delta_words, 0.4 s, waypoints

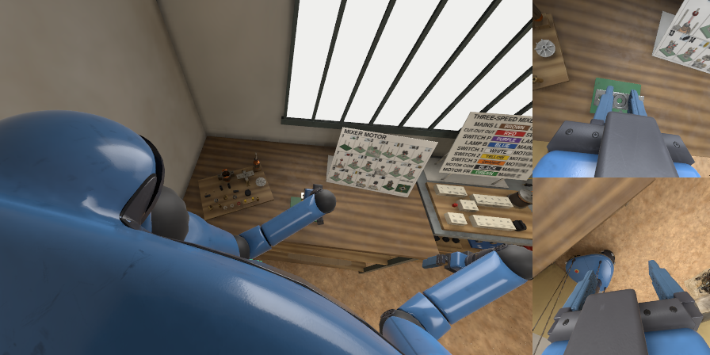R 592 720 76, 0 100 0, 87 0 -50, 94. L 201 753 389, 7 83 55, 99 0 -13, 29. Base. Head 30 58. Camera 922, 0 85 53, 100 0 0

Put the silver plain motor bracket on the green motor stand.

R right 0 L right 1 down 70 close 28 B500500500
